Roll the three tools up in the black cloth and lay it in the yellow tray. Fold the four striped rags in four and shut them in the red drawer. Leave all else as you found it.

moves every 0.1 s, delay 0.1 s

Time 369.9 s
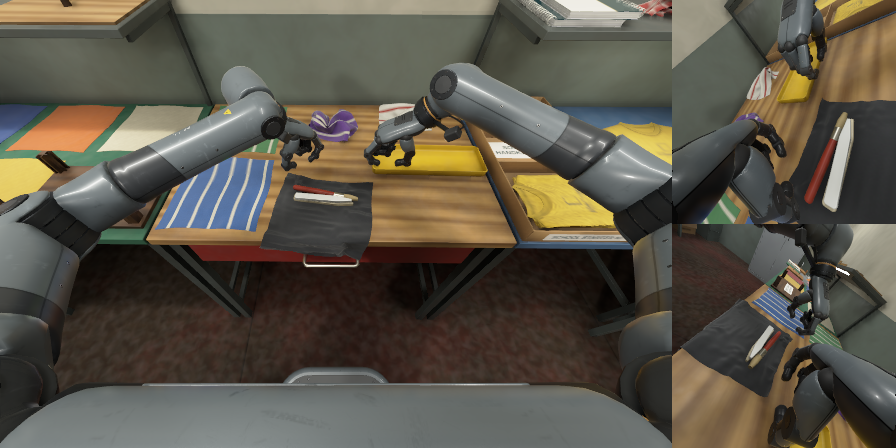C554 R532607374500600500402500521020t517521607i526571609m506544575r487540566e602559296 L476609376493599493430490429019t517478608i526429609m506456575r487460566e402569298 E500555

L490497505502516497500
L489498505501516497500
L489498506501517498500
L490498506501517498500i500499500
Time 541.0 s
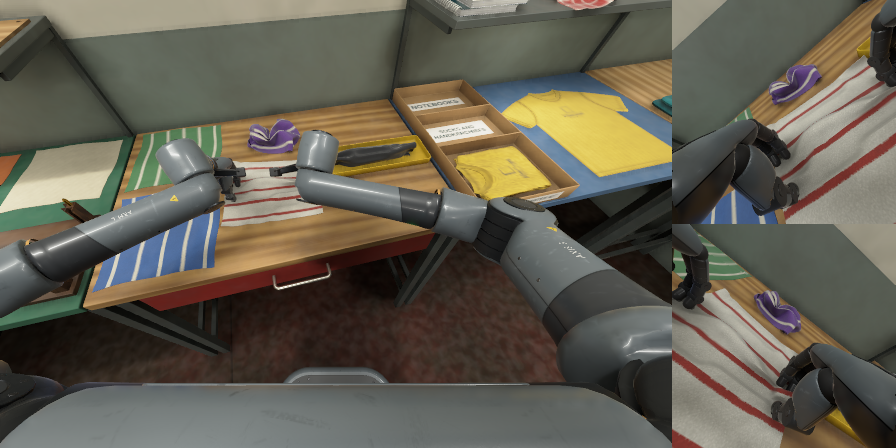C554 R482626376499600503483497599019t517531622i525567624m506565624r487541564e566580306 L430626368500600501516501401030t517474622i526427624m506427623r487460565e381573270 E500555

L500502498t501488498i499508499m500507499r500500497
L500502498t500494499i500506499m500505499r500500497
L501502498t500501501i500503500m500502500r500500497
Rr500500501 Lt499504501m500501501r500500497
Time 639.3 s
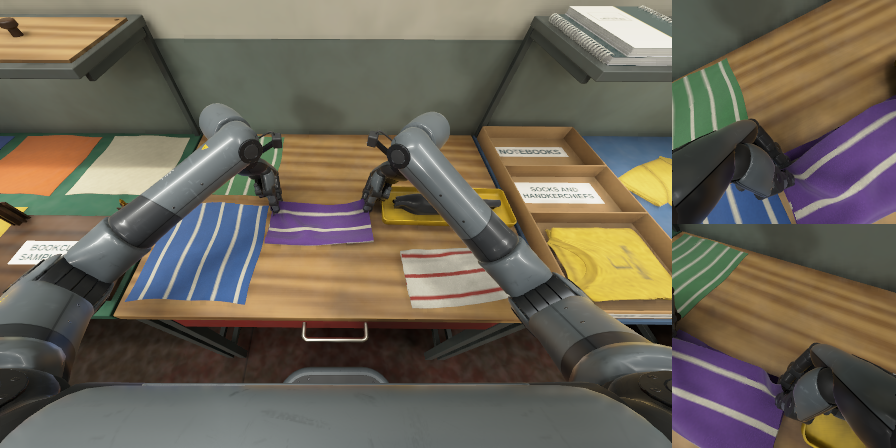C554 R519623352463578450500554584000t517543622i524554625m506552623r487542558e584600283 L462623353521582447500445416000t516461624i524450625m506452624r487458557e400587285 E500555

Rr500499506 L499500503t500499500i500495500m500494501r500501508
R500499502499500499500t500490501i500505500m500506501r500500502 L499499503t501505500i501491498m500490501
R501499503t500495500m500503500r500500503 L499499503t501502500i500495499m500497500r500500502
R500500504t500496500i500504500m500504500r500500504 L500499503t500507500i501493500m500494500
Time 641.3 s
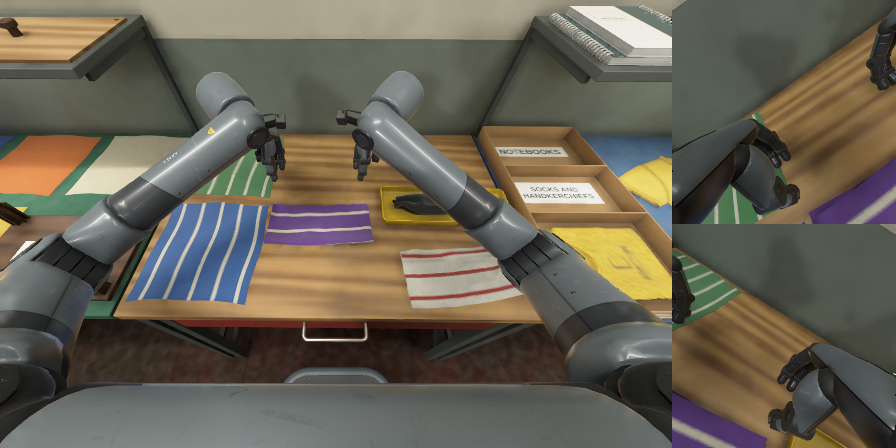C554 R515609372487597478505522597036t516521623i526573624m506573625r487540567e579589296 L461610372509597478495478402034t517479624i526428625m506428625r487460567e401582290 E500555

R493490507508507494500i500502500 L503488505509508502500m500498500
R494492505506506495500 L502490505507507501500t500502500i500498500m500498500
R495494503504505496500 L502493503505505500500
L502497501503503500500
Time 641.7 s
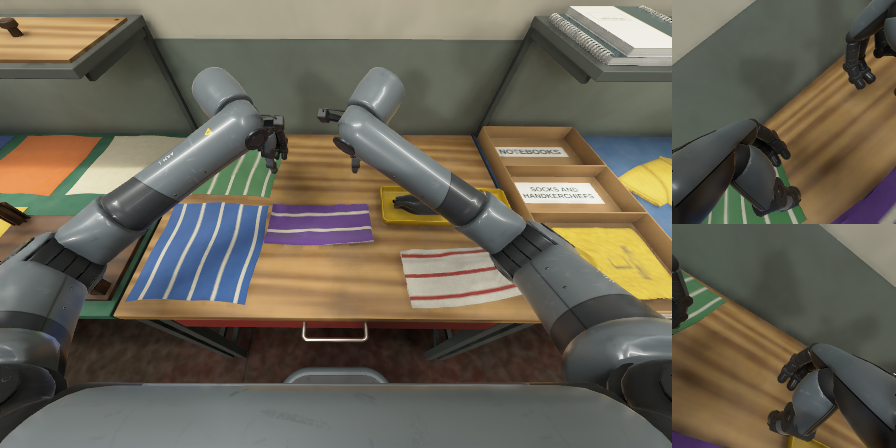C554 R512605375494599490515511598039t516519623i526575624m506575625r487540567e576587299 L462605375505599489485490402039t517481624i526425625m506426625r487460567e400581290 E500555

hold
R500500500 L500500500
hold
hold
B500500509
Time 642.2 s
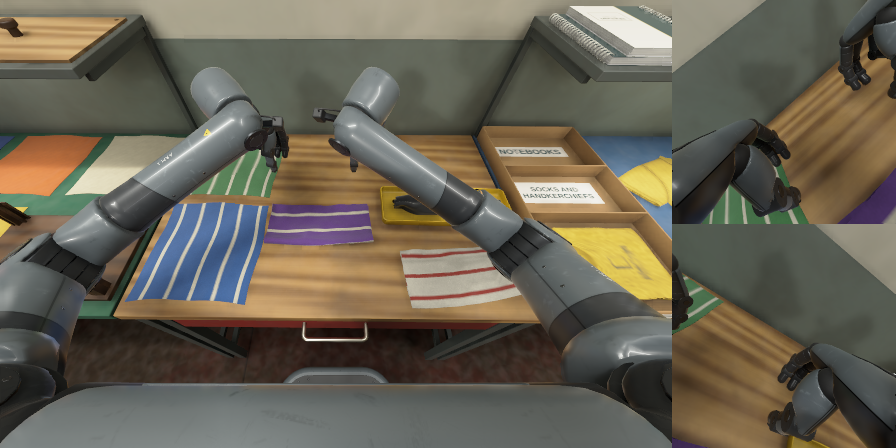C554 R512605375495599491517510598039t516519623i526575624m506575625r487540567e575587300 L463605375505599491483492402040t517481624i526425625m506425625r487460567e399581289 E500555

R500500500501500500500 B500500525
R499500500 L499500499 B500500544
L497500499 B500500557
R497499499 B500500564
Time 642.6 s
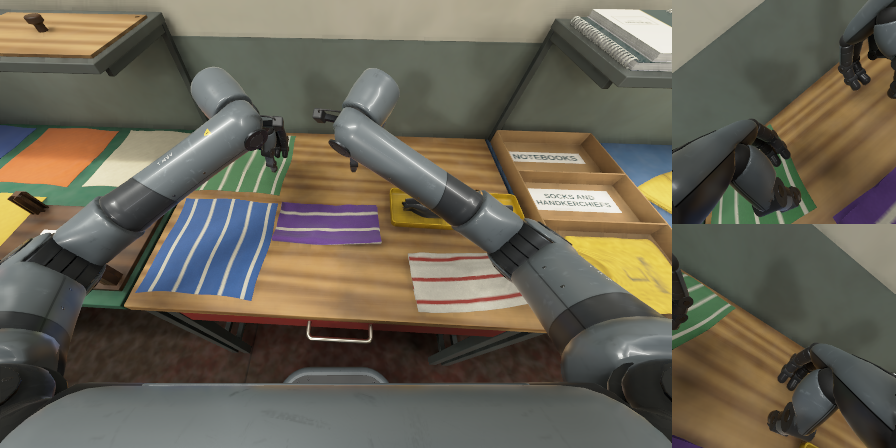C554 R511605376494599492517509598039t516519623i526575624m506575625r487540567e574587299 L462605375504599491483492402040t517481624i526425625m506425625r487460567e399581289 E500555

B500500566
R500500500 B500500563
B500500554
B501500541
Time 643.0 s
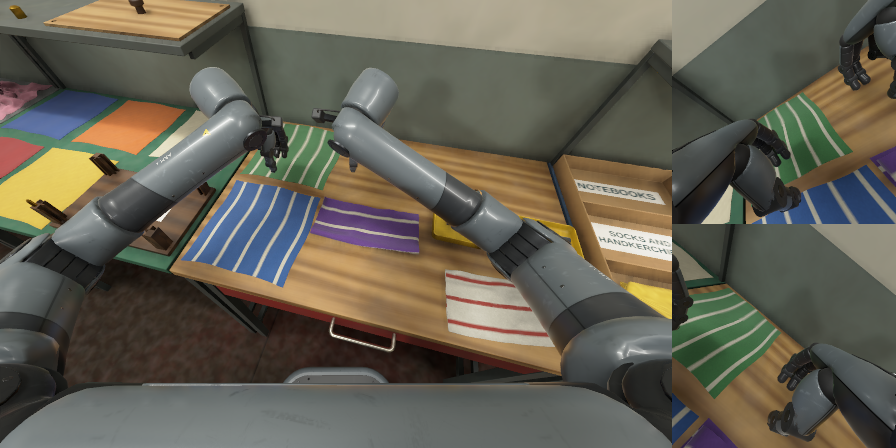C554 R511605376495600492517509598039t516519623i526575624m506575625r487540567e575587300 L462605375505599491483492402040t517481624i526425625m506425625r487460567e399581289 E500555

B501500525
R502500500
R503500500 L503500500500500500500
R503499499
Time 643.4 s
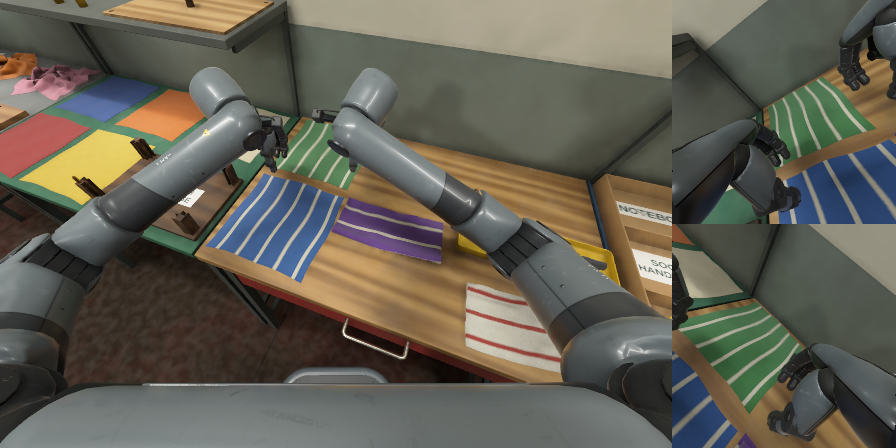C554 R511605376495600492517509598039t516519623i526575624m506575625r487540567e575587300 L463605375505599491483492402040t517481624i526425625m506425625r487460567e400581289 E500555

hold
hold
hold
R501503503501500499500 L502503505501500500500
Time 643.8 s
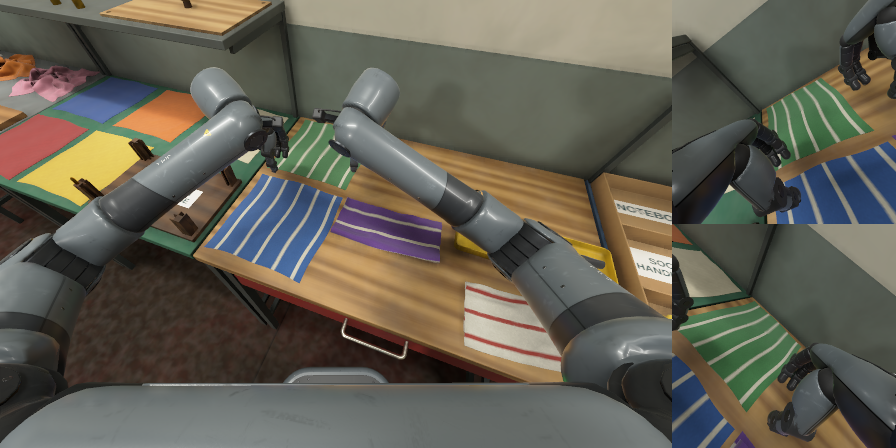C554 R512605375495600492517509598039t516519623i526575624m506575625r487540567e575587300 L463605375505599491483492402040t517481624i526425625m506425625r487460567e399581289 E500555

R502506506 L504507511503501501500
R502510511502501498500 L506511519505502502500
R502513514503502498500 L506514525506502502500
R501514516504502498500 L507516529506502502500
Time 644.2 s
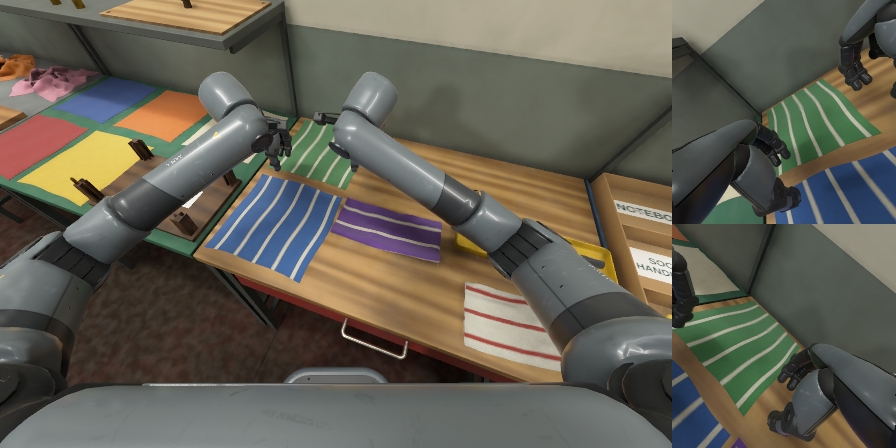C554 R512607378497600493518507598039t516519623i526575624m506575625r487540567e574587300 L464608380503600495481496402040t517481624i526425625m506425625r487460567e402582291 E500555

R501515518504502498500 L507516531506502502500
R502515519504503498500 L507515532505502501500
R502514519504503498500 L507514531503502500500
R501513519504503499500 L505512531501502500500
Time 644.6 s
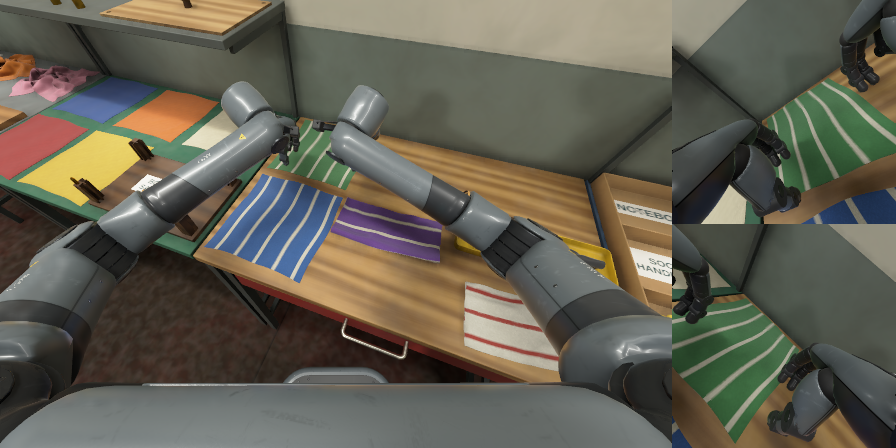C554 R513614386500600499522501598039t516519623i526575624m506575625r487540567e572587301 L467615394501600502478502402040t517481624i526425625m506425625r487460567e409582296 E500555

R500512519503503500500 L504511531500503500500
R500511519503502500500 L503509530500503500500
R499510518503502499500 L503508528500502500500
R499508517 L502507526
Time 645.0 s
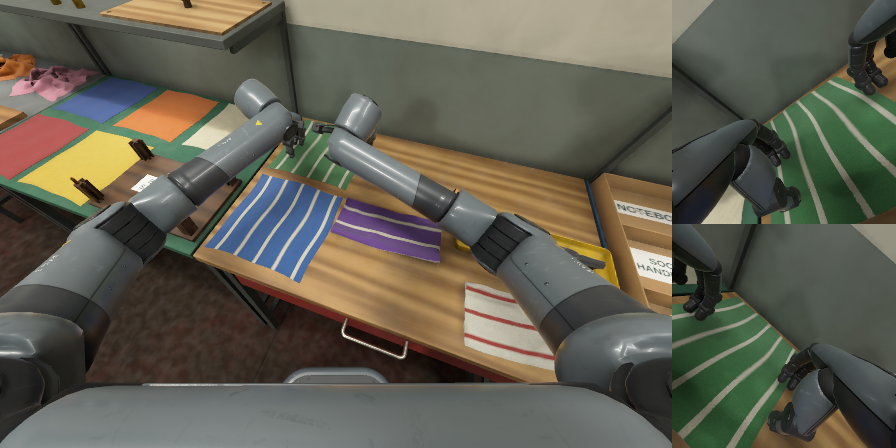C554 R514619395501600503525497597039t516519623i526575624m506575625r487540567e568586302 L469620407501600502474502403040t517481624i526425625m506425625r487460567e420579303 E500555

R499507515501501500500 L502506524500501500500
R499505513 L502504521
R500503511 L502503518
R500503508 L501502513
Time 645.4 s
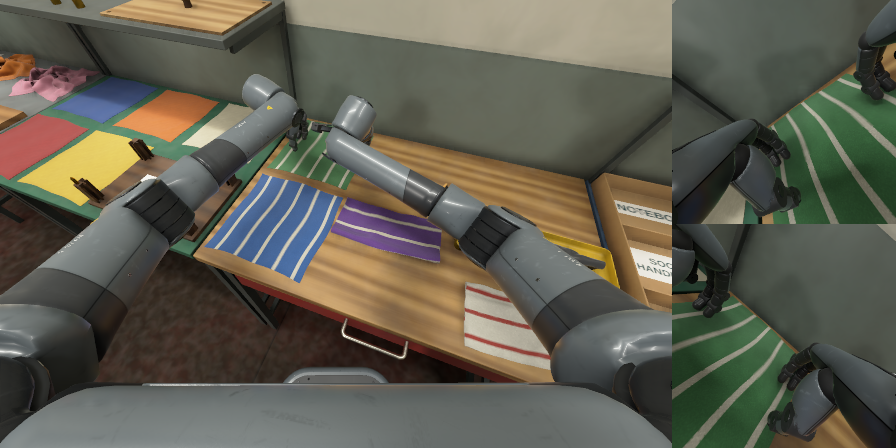C554 R513622402502600505527495596039t516519623i526575624m506575625r487540567e563584305 L470623417501600501473501404040t517481624i526425625m506425625r487460567e432574310 E500555

R500501506501500500500 L501500508
hold
L500500501
hold
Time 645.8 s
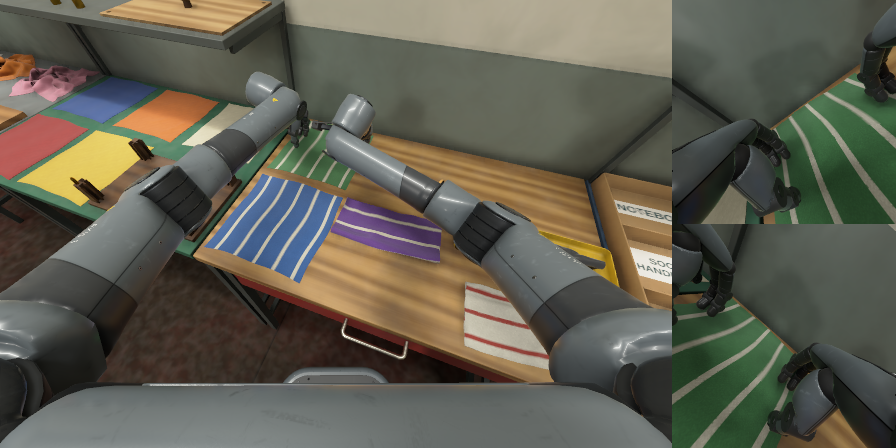C554 R513623405502600505527495596039t516519623i526575624m506575625r487540567e561583305 L470623421501600501473501404040t517481624i526425625m506425625r487460567e438570312 E500555

R500500500
R500501500
R500502500 L500502500
R500504500 L500504500501500500500
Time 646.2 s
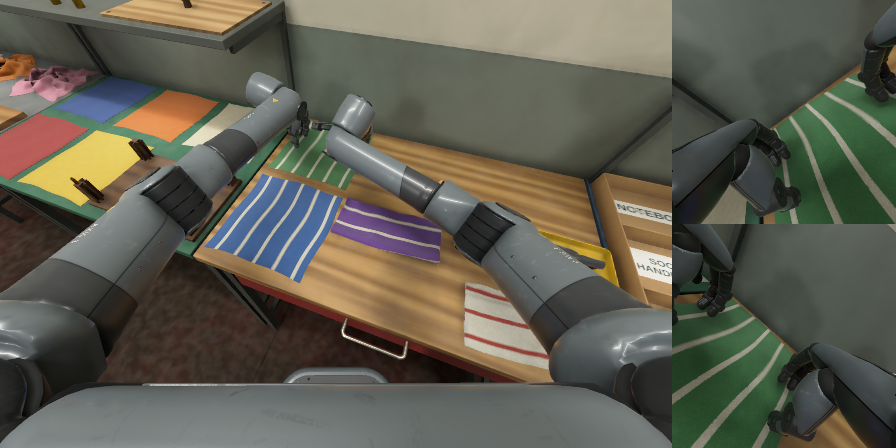C554 R513623405502600505527494596039t516519623i526575624m506575625r487540567e561583305 L470623422501600501473502404040t517481624i526425625m506425625r487460567e438570312 E500555

R500505500 L500505500
R500505499 L500505500
R500505499 L500505500
R500504500 L500504500
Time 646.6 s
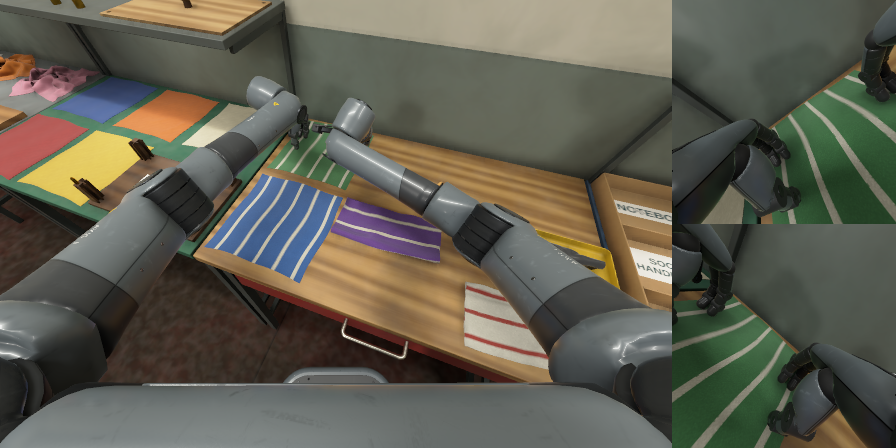C554 R513625405502600505527494596039t516519623i526575624m506575625r487540567e561583305 L470625422501600502473502404040t517481624i526425625m506425625r487460567e439571312 E500555

R500505500t501499501 L500503500
Rt501498501
hold
Lt501501500
hold
R500505500498500500500t501497501 L500504500
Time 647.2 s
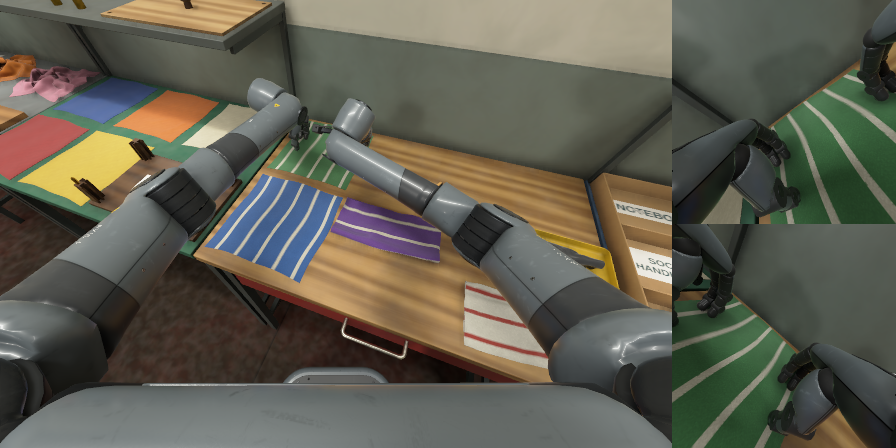C554 R513625405501600505527494596039t516520623i526575624m506575625r487540567e560583306 L470626422501600502473502404040t516481623i526425625m506425625r487460567e439571312 E500555

R500505501497500501500 L500505500
Rt501496500
Rt502496500 Lt502501501
hold
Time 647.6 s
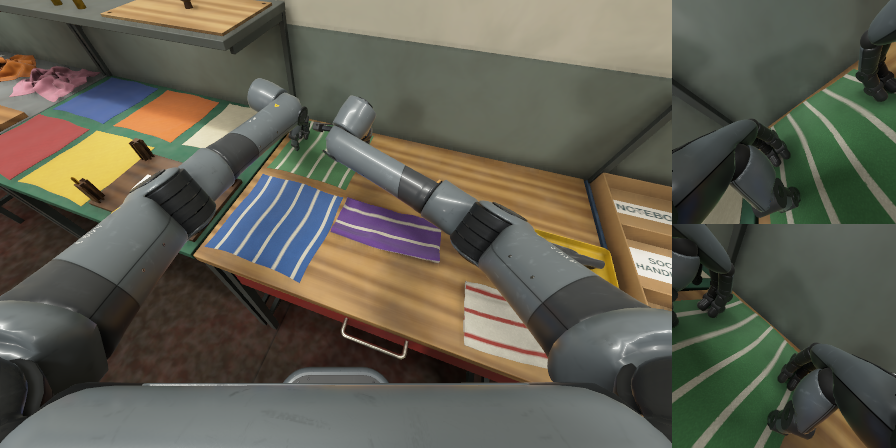C554 R513625405500600503527497596039t516519624i526575624m506575625r487540567e559583306 L470626422501600502473502404039t516481623i526425625m506425625r487460567e439571312 E500555

hold
R500504500501500499500 L500505501501500500500t502502500
hold
L499506500
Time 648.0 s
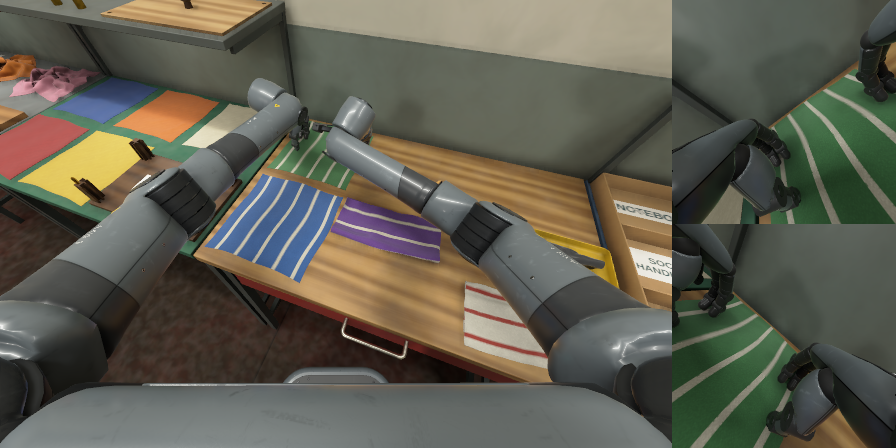C554 R513625405501600504527496596041t517518624i526575624m506575625r487540567e560583306 L470626422500600503472503404040t516482624i526425625m506425625r487460567e439571312 E500555

hold
Rt500498500
hold
Rt500501500i500498500m500498500 Lt501499501i500502500m500502500
R500504499t500503500i500499500 L500505499t500496500i500503500
R500504498t500508499i500497500m500496499r500500498 Lt501490499i500506499m500505499r500500497
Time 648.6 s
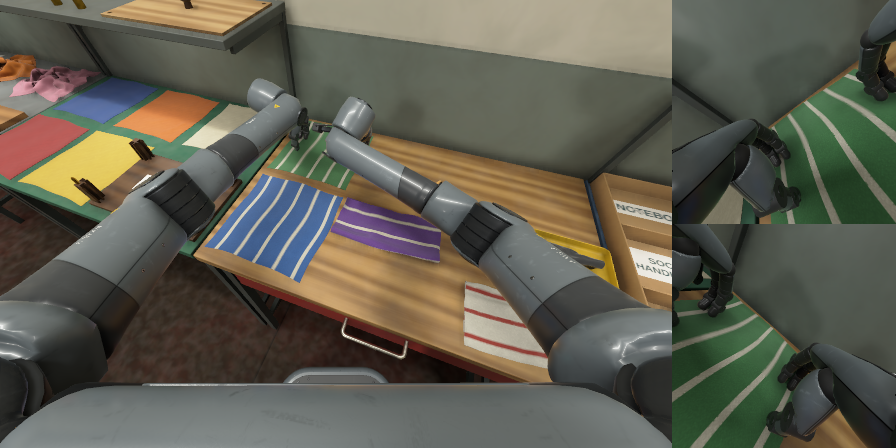C554 R513625405501600504527496596040t517518623i526575624m506574625r487540567e560583306 L470626422500600503472503404039t517481623i526425625m506426625r487460567e439571312 E500555

R500504498t500503500i500497500m500498500r500500501e504500499 L499506499t501484497i499508498m500508498
R500504499t500503500i500498500m500498500r500499500e504499500 L499505499t502484497i499508499m500508498r500500497
R500504499t500499500r500500501 L499505499t501486497i499507499m500507498r500500497
R500504498t500500501 L499503499t501494499m500504500r500500497
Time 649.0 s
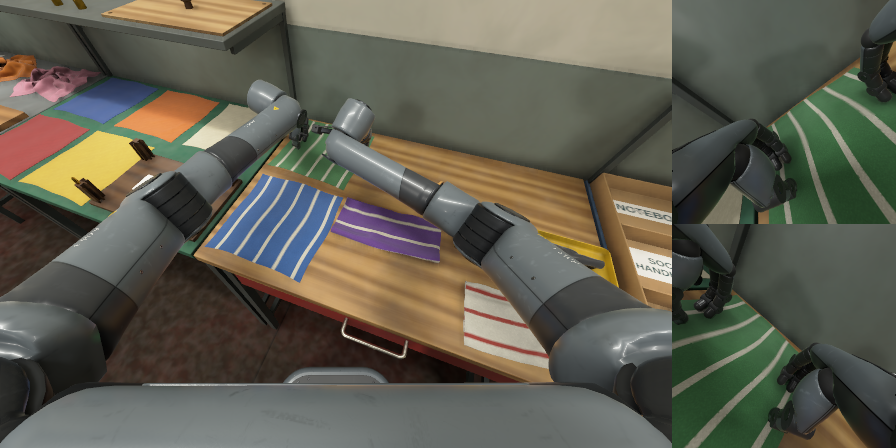C554 R513625404501600504527496596032t517523623i526571624m506571624r487540567e561583306 L470626421500600503473503404017t517468621i525434623m506434623r487459564e437573311 E500555

R500504498t501506499i500497500m500497499r500501499 L498503498t501493498i500506499m500505499r500500497
R500504497t500502501i500496500m500495500r500501500 L498503497t500494498i500506499m500505499r500500497
Rt500502500 Lt500495499
R501504498t500501501i500496501r500500501 L499502498t500501501i500501500m500501500r500499498
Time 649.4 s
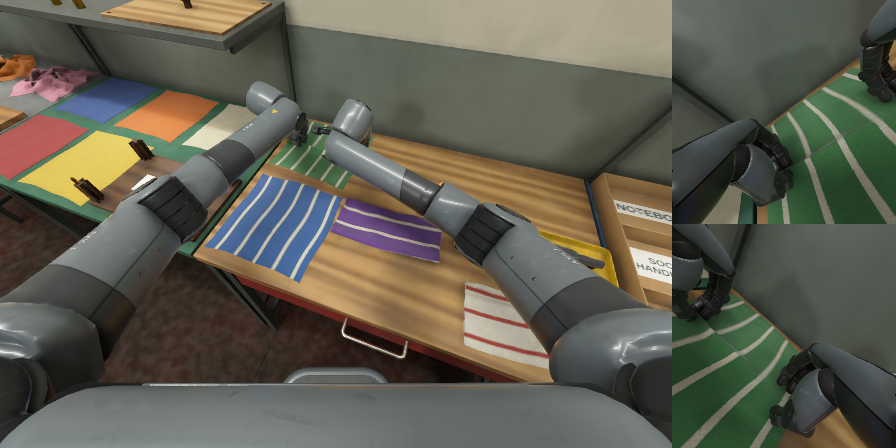C554 R512625403501600504527496596025t517527623i526569624m506568624r487541566e561583305 L470627420501600504473504404001t518458619i525441622m506440622r487459560e435574310 E500555

R501504499t500503500i500498500r500499500 Lt499504502i500500501m500499501r500499498
Rt501510497i500494498m500495498r500500497 Lt499506502i500499501m500499502
Rt501517495i499491497m500491497 Lt499506502i500499501m500499502r500499499
Rt501513496i499493498r500500497 Lt499511503i501492502m500494502r500501508
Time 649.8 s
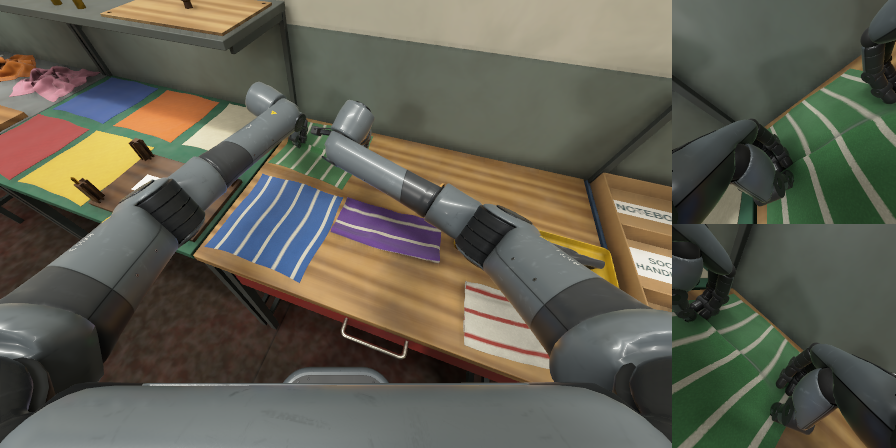C554 R512626402501600504527496596017t517531622i525565624m506564624r487540566e562584305 L470627420501600504473504404004t518461621i525441623m506440623r487458557e434574310 E500555

Rm500496499r500500497 Lt499511503i501491502r500501508
Rt500500501i500499501 Lt499512503i501491502m500495501r500500507
R500501500t499498502i500500501m500500501r500500497 Lt499511502r500500504
Rt499497502r500500497 Lt500511502
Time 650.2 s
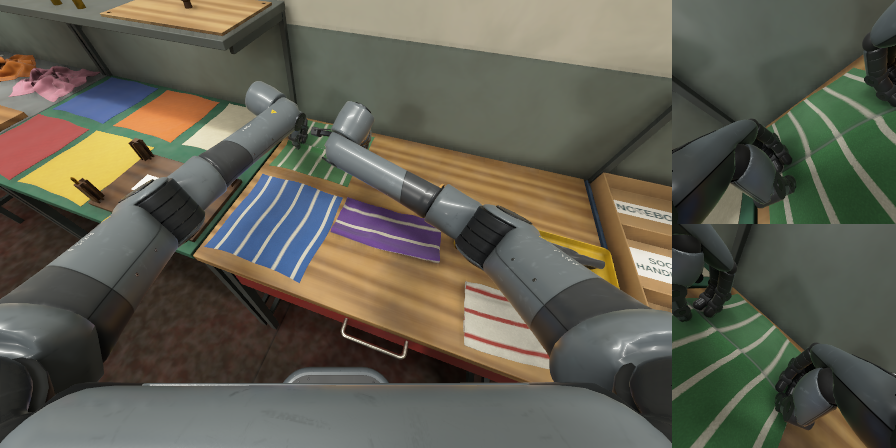C554 R512626402501600504527496596000t518542620i525559623m506558622r487541561e562584305 L470626420501600504473504404018t517468623i525432625m506435625r487459565e434574310 E500555

Rt499497501 Li500502500m500501500
Rt500498501m500500501r500501498 Lt500509501i500503499
Rt500497501 Lt499509501
Rt500496502i500501501m500501501r500501500
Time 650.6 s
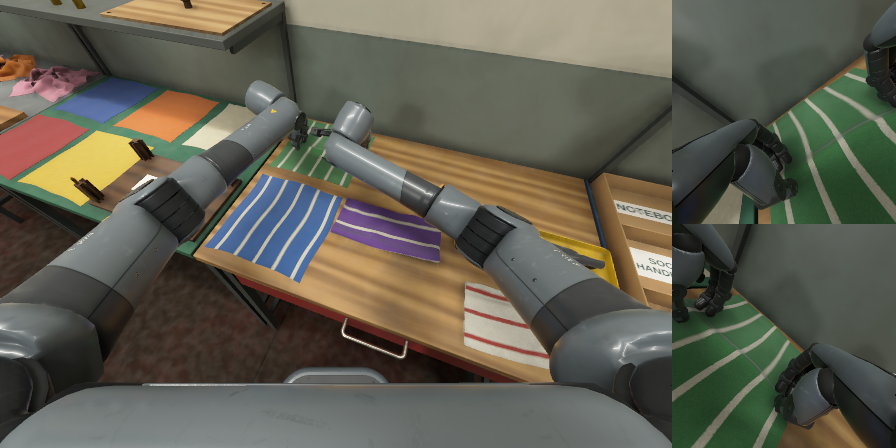C554 R512626402501600504527496596002t518540621i525559623m506558623r487541559e562584305 L470626420501600503473504404021t517471623i525433625m506435625r487459567e434574310 E500555

Rr500500502
Rt499496502r500499503
Rt499496501r500499503 Lt499506501
Rr500499503
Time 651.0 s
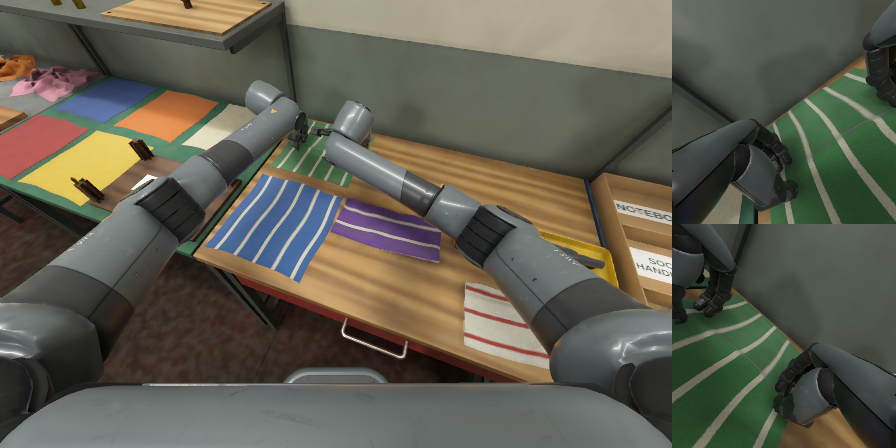C554 R512626402501600504527496596004t518539622i525560624m506559624r487541560e562584305 L470626420501600503473503404022t517473623i525435624m506435625r487459567e434574310 E500555

Rm500500501 Lt499505501
Rt499496501r500500502 L499503500
R500503500t499495501i500501500m500501500r500500503 L499500500t499506501i500499500m500499500
Rt499493501i500503500m500504500r500500503 L499498501
R500504499t500494501i500502500m500503500r500500503 L499496502i500499500m500498500
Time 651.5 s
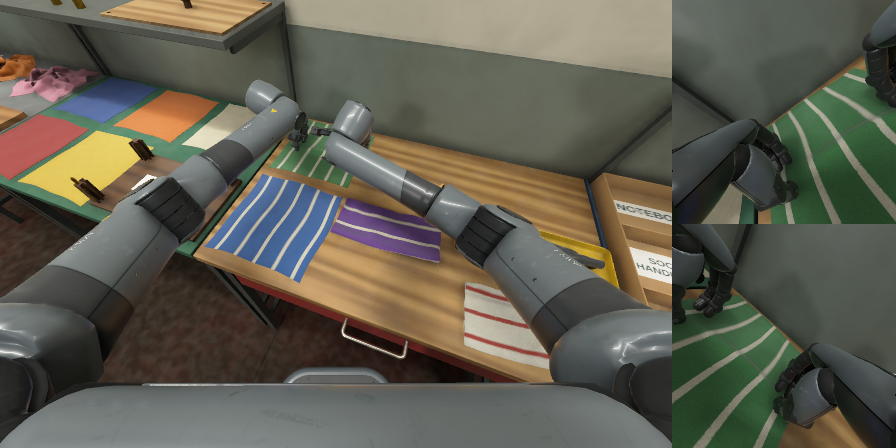C554 R512626402501600504527496596005t517537622i525560624m506558624r487540564e562584305 L470626420501600503473503404024t516475624i525434624m506435625r487459567e434574310 E500555

Rt500494502m500502501 L500495502t501500500i500498500m500497500
L501497502t501497499m500498500
Rt500498501m500499500 L501499503t501499499i500496500m500496500
Rt500504499i500497499m500496498r500500498 L501500503500501500500t500498499i500499500m500499500
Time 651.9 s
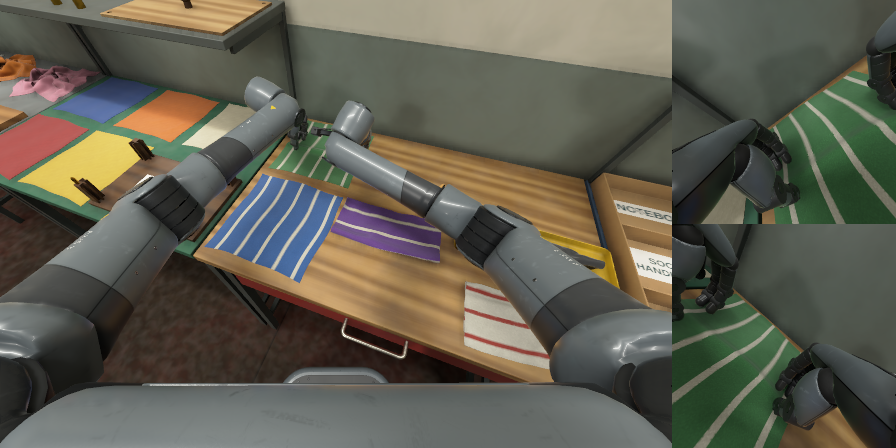C554 R512626402501600504527496596009t517536622i525562624m506561625r487540567e562584305 L470624420501600503473503404029t517477624i525432625m506432625r487459567e434573311 E500555

R500504499t501509497i500494498m500494497r500500497 L502500503t500503500i500496500m500496500
Rm500495498r500500497 Lt500501500i500499500m500499500
R500503500t501510496i500494498m500495498r500500497 L501501502500501500500t500505500i500495500m500495500
Rt501508497r500500497 L501501502t500501500i500499500m500499500
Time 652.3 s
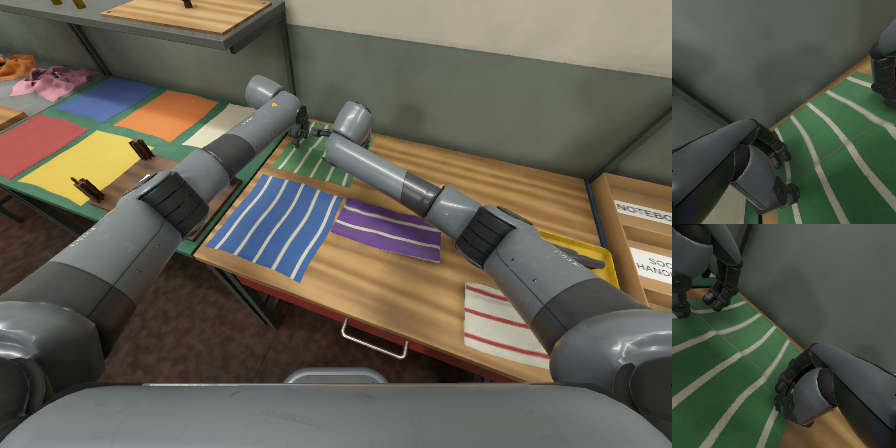C554 R512626402501600504527496596000t518543620i524557623m506556622r487541564e562584305 L470624421501600503472503404032t517478623i526429625m506429625r487459567e436572311 E500555

Rt501508497m500497499r500500497 L501500502t500505500i501495500m500494500
Ri500495499r500500497 L501500502500501500500t500501500i500499500m500499500
Rm500497500r500500497 L501500502t500506500i501494500m500494500
Rt501507497i500494498 L501500502t500501500i500499500m500499500
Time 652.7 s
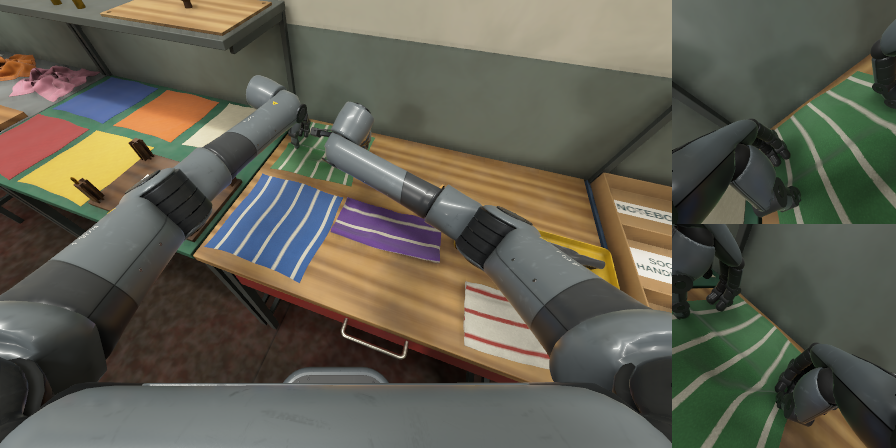C554 R512626402501600504527496596000t518545620i524557623m506553621r487541560e562584305 L471624422501600503470503405040t517481623i526425625m506424625r487459567e438571312 E500555

R500503500500500500500m500497499r500501498 Lt500505500i500496500m500496500
Rt501507498 L501501501500501500500t500503500
R500502499i500495499r500501499 L500501501
Rr500501499
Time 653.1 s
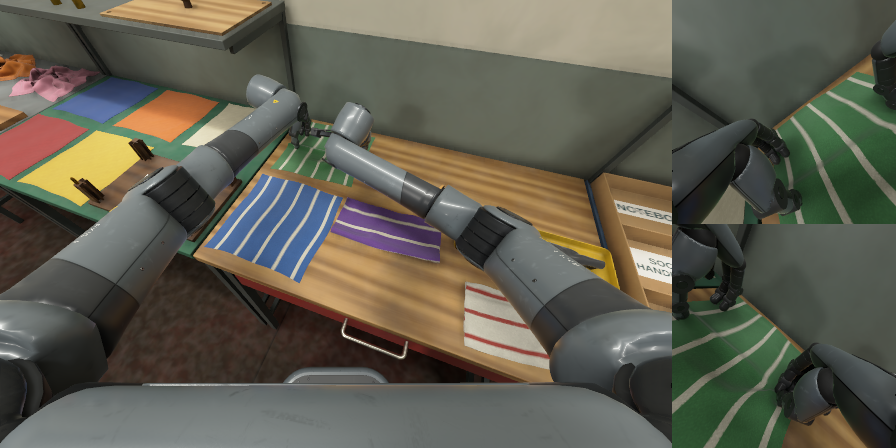C554 R512626402501600504527495596000t518547619i524555622m506552622r487541558e562584305 L471624422501600503470503405048t517486624i526421625m506421625r487459567e439570312 E500555

Ri499494499m500497499r500501499
Rt501508497i499493498
Rm500496499
Ri499493497
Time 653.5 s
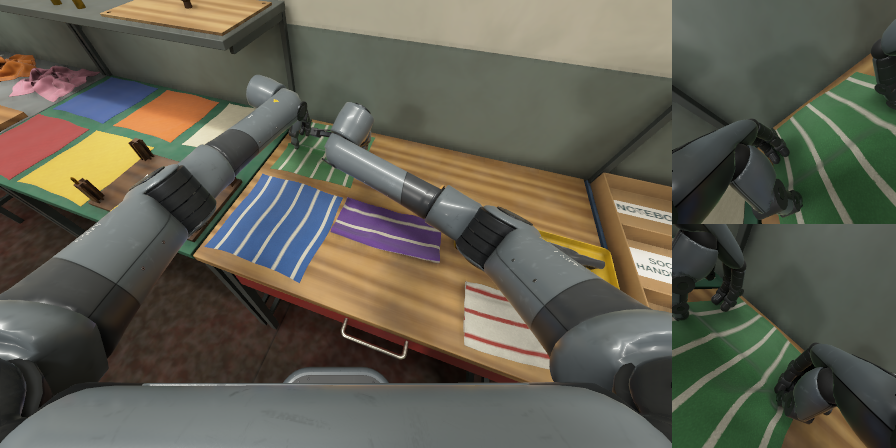C554 R512626402501600505527495596000t517547620i524556624m506552622r486543556e562584305 L471624423501600503469503405050t517486623i527420625m506420625r487459567e440570312 E500555

Rm500496498
hold
Ri499492498
R500501500t502509496
R500498500 Li500499500
R501496501t501506498i500494498m500498499r500500501 Lt500501500m500499500
R501494501t500499501i500498499m500502501r500499505
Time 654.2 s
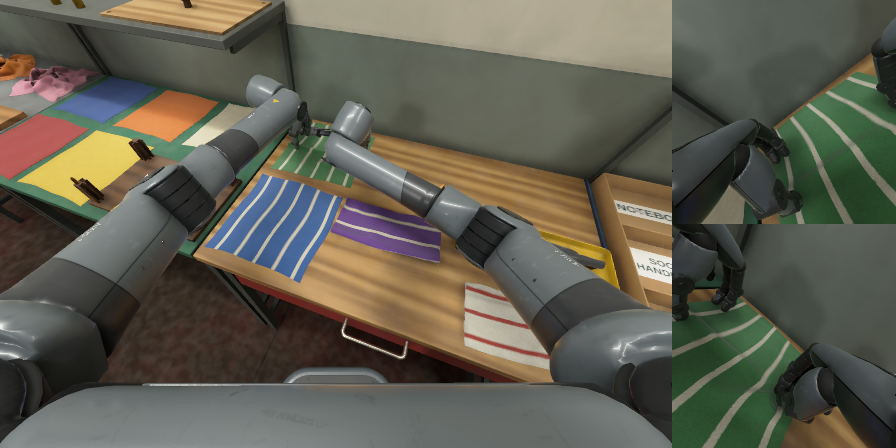C554 R512625402501600504527496596000t517547620i524555624m506551622r486543557e562584305 L471624422501600503469503405050t517486623i527420625m506420625r487459567e440570312 E500555

R500494501t500489503i500503500m500507502r500500507 Lt500502500i500499500m500498500
R500496502500501500500t500490503i500502500m500505502r500498508 L500499500499500500500t500501500m500499500
R500498503t500487502i501507500m500509501 Lt500502500i500498500m500499500
Rt500496501i500502501m500502501r500499503 Lt500501500i500499500
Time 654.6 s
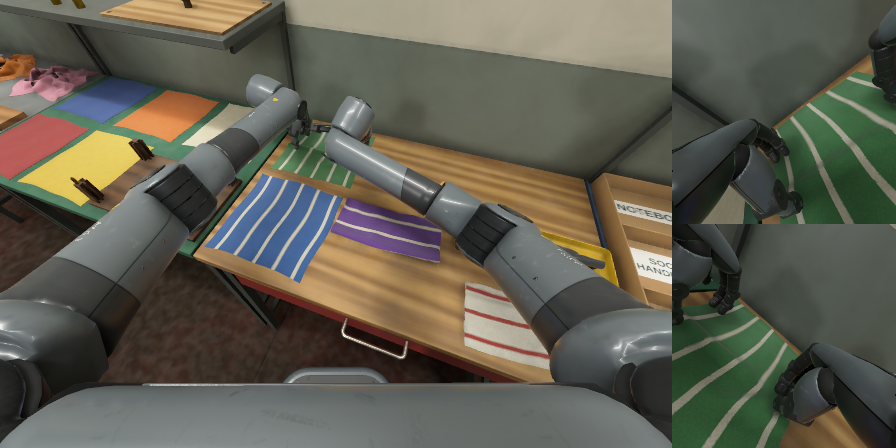C554 R513624403501600504528496596004t517537623i524558624m506557624r487541565e562583305 L471624423501600502469503405053t516488624i527419625m506418625r487459567e440570312 E500555

R501499501500501500500t500493500i501506500m500506500 Lt500502500i500498500m500499500
R501499501t500499500i500501500m500501500 L500500499t500501500i500499500
R500499502500501500500t500494500i501506500m500506500 Li500499500m500499500
R500500502t500499500i500501500m500501500 Lm500499500
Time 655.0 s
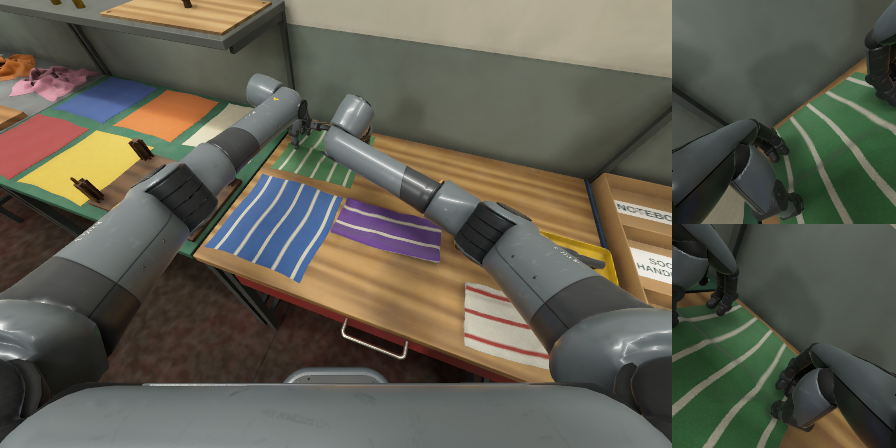C554 R513623403501600504529496596015t517531624i525563625m506562624r487540567e561583306 L471624422501600502469502405055t516489624i527417625m506418625r487459567e440569312 E500555

R500500502500501500500t500494500i501505500m500506500 Lt500501500i500499500m500499500
Rt500498500i500502500m500502500 L500500500500501500500
R500500501500501500500t500494500i501505500m500506500 Li500499500m500499500
R500500501t500498500i500502500m500502500
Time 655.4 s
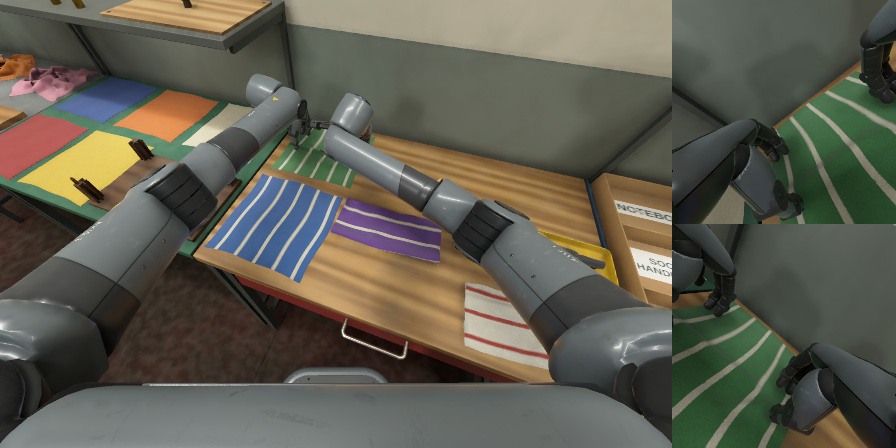C554 R513623404501600504530496595024t517527624i525567625m506567625r487540567e560582306 L471624422501600502469502405057t516490624i527417625m506417625r487459567e440569312 E500555

R500499501499501500500t500494500i500505500m500505500
R500499501499502500500t500499500i500502500m500502500 L500500499t501501500m500499500
R500500502t500494500i500505500m500505500 Li500499500
R500500502500501500500t500499500i500501500m500502500
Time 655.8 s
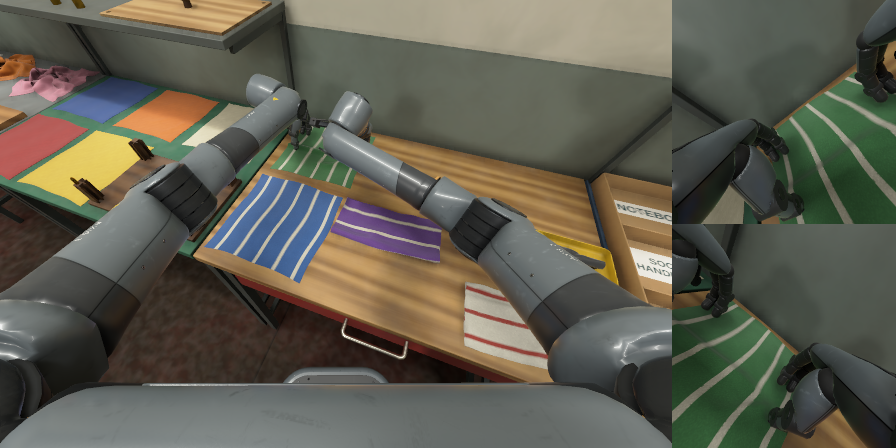C554 R513623405501600503532497595033t517522624i526572625m506572625r487540567e559581306 L471624422501600502468502405058t517490624i527416625m506416625r487459567e440569312 E500555

R500500501500501500500t500494500i500505500m500505500 Lt500501500
R500500501500501500500t500490500i501510500m500509500 L500499500500501500500
R500500501500501500500t500489500i501511500m500510500
hold
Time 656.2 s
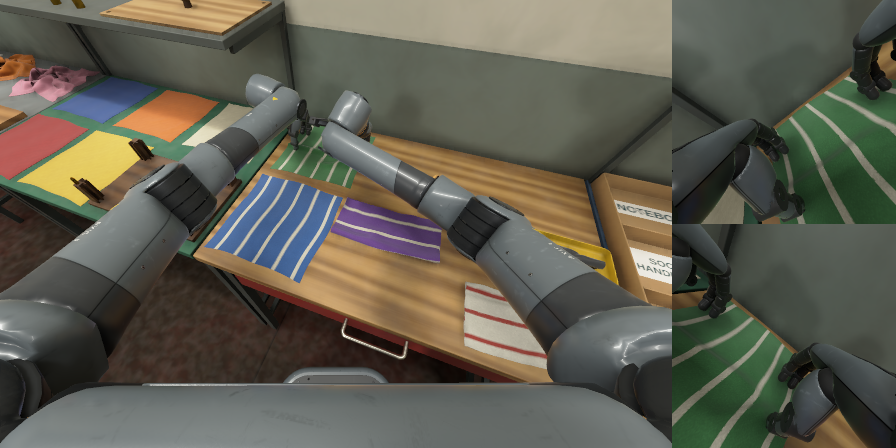C554 R513623405501600503533497594050t517514624i527580625m506580625r487540567e558581307 L471624422501600502468502405059t517491624i527415625m506415625r487459567e440569312 E500555

hold
hold
hold
R501500498 L500500498
L501501497
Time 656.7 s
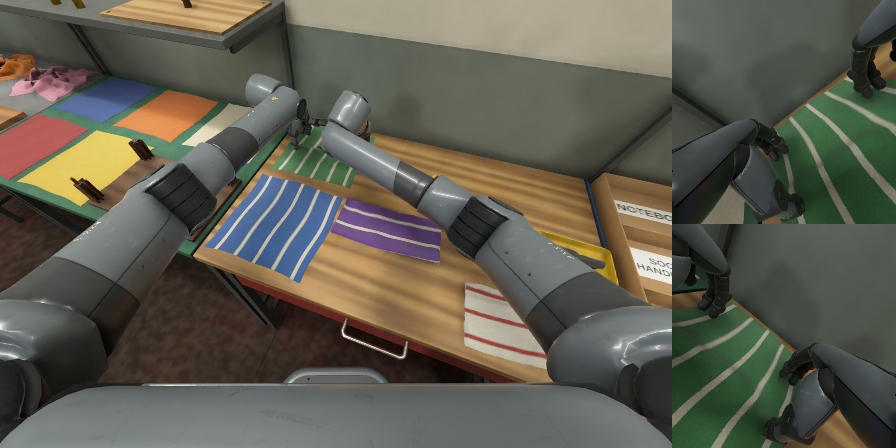C554 R513623405501600503534497594059t517509624i527585625m506585625r487540567e557581307 L471624422501600502468502405059t517491624i527415625m506415625r487459567e440569312 E500555

R502501498 L501501496500501501500
R502502498 L501501496
R502503498 L501503497500501500500
R501503499 L500504499
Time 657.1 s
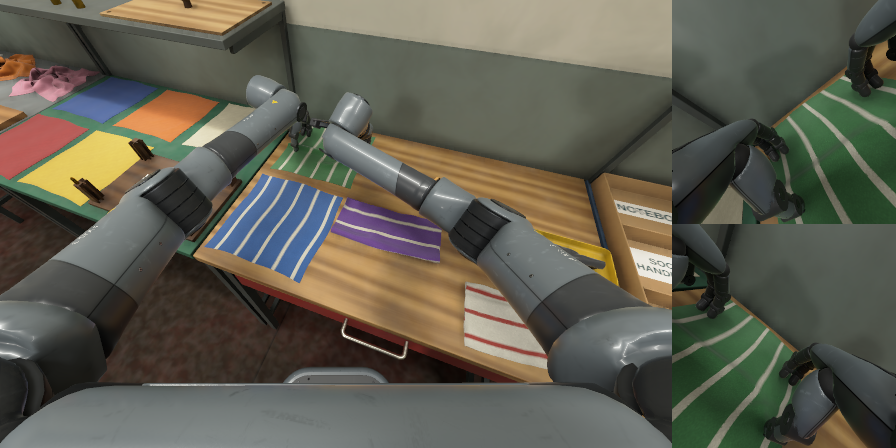C554 R513624404501600503534497594059t517509624i527585625m506585625r487540567e559582306 L471625421500600502467502406059t517491624i527415625m506415625r487459567e438571312 E500555

R500504500 L500504500
R500504500 L501503500
R500504500 L500504499
R500504500 L500505499
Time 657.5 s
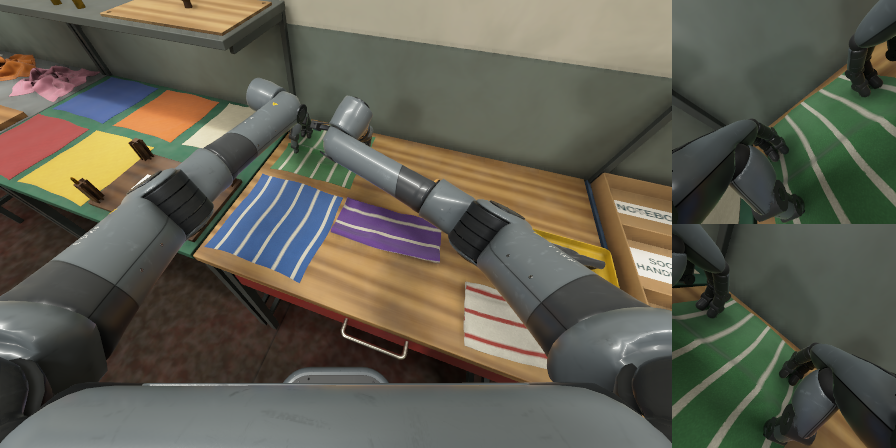C554 R514625404501600503534497594059t517509624i527585625m506585625r487540567e559582306 L472626421500600502466502406060t516491623i527415625m506415625r487459567e438571312 E500555

hold
Rt500499500
R500504500
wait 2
Rt500498500 L500505501499500500500
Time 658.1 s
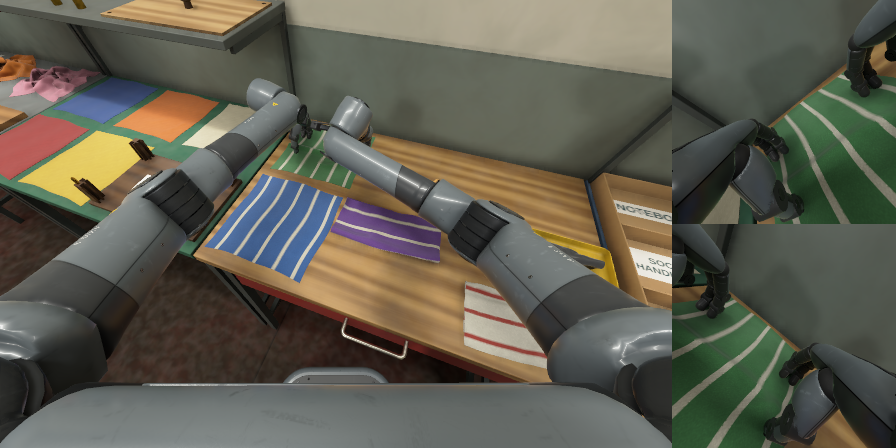C554 R514625405501600502534497594059t517509623i527585625m506585625r487540567e558582306 L471626421500600502466502406059t516491623i527415625m506415625r487459567e438571312 E500555

Lt501501500
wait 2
Lt502501501
Rt500498500
hold
Rt500497501 Lt502501500
hold
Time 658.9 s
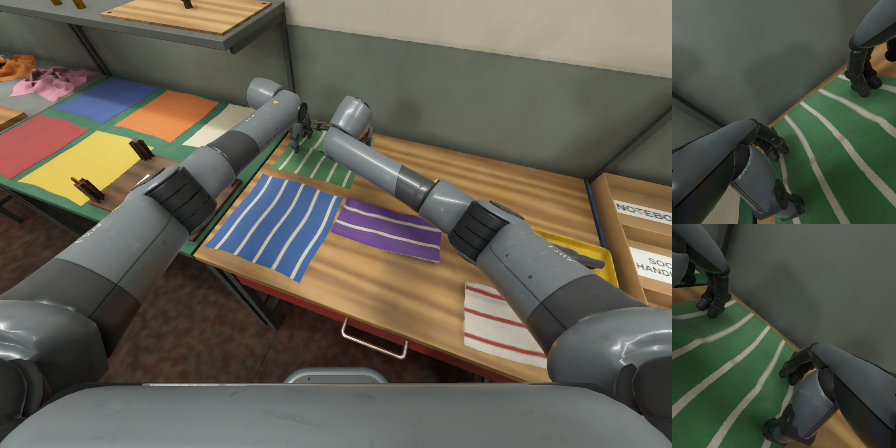C554 R514625405501600502534497594059t517509624i527585625m506585625r487540567e558582306 L472626421500600501466501406059t517491624i527415625m506415625r487459567e440571312 E500555

hold
Rt500500499i500499500m500499500 L499505499t501499500i500501500m500501500
R499505499t500502500i500498500m500498500 L499505498t501497500i500502500m500502500r500500499
R499505498t500499500 Lt500499500
R499504498t500504500i500497500m500497500 L499505499t500495500i500503500m500503500
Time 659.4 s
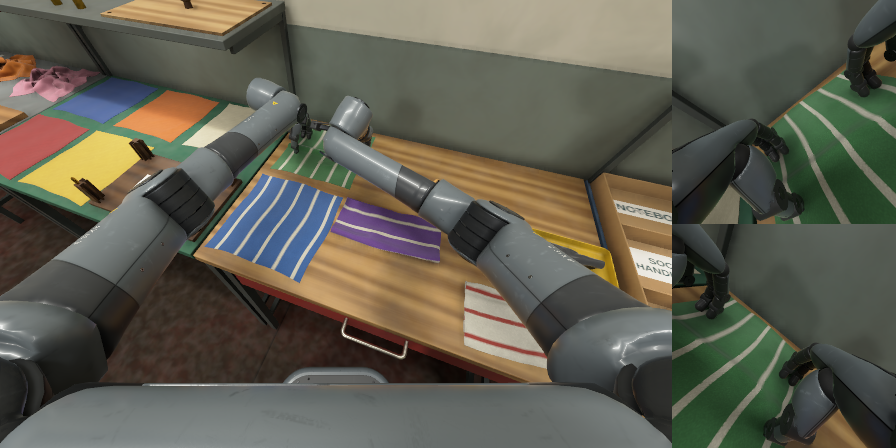C554 R513625404501600502534497594057t516510624i527584625m506583625r487540567e558582306 L471626420500600501466501406056t517489624i527417625m506417625r487459567e439571312 E500555

Rt501505500 L499505499t501487499i499507500m500506499r500500498
R500505499t500501500m500498500 L499505499t502480497i499510499m500510498r500500497
R500504499t501502500i500498500m500498500 L499505499t502479497i499510499m500510498r500500497
R500505499t501510499i500494500m500495499r500500498 L499505499501500499500t500504501i500499500m500499501r500500502
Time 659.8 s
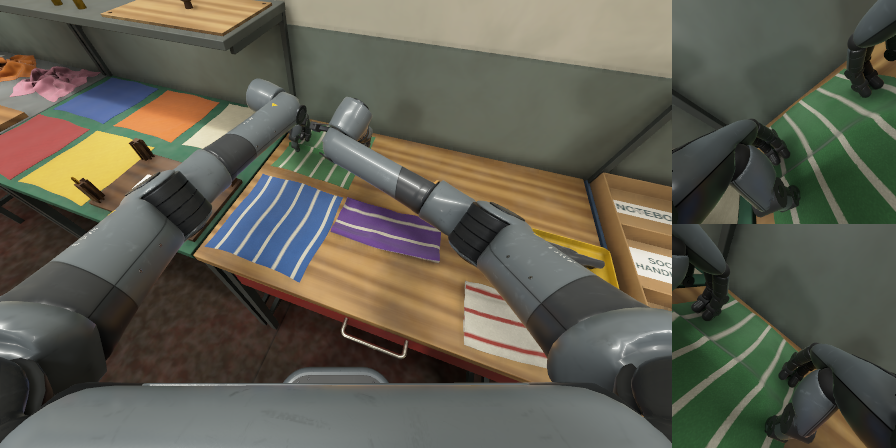C554 R513625404501600502534497594052t516513624i527581625m506581625r487540567e559583306 L471626420500600501466501406034t517475622i526425624m506425623r487459564e437572312 E500555

R500505498t501518498i499491499m500491498r500500497 Lt499514502
R500504498t502521497i499490499m500490498r500500497 L498504498i500496501m500497501
R500504499t502517497i499491499m500491499r500500497 Lt499512501i500499500
Rt501507498 L498505499t499504501i500502500m500502500
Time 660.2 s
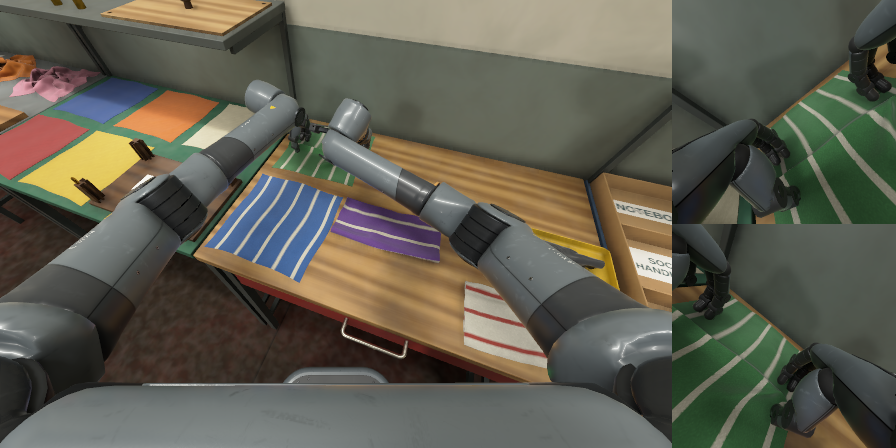C554 R513626403501600502534497594024t518530621i526571624m506571623r487541563e559583306 L471626419501600502466502406041t517481623i526423625m506423624r487459566e435573311 E500555

R500502499t500499501i500499500m500499501r500500499 L498506498t500497500
R500502498500500500500t499491502i500503500m500503501r500500503 L498506498t500498500
R499502499t499487503i500505501m500505502r500500505 L498506498t500498500i500501500m500501500
R499503500t499487502m500505501 Lt501492499i500504499m500505499r500500498
